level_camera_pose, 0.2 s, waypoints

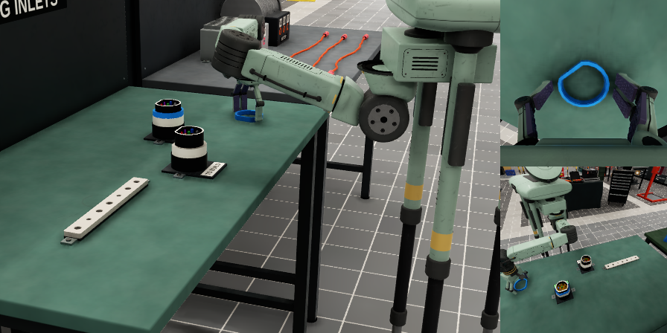R 10 594 2030, 0 100 0, -48 0 88, 100. Base. Camera 1460, 1 35 94, 100 -2 0
R502649757500600500452500588100 B500500500

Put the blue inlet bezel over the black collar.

R502649757500600500452500588060
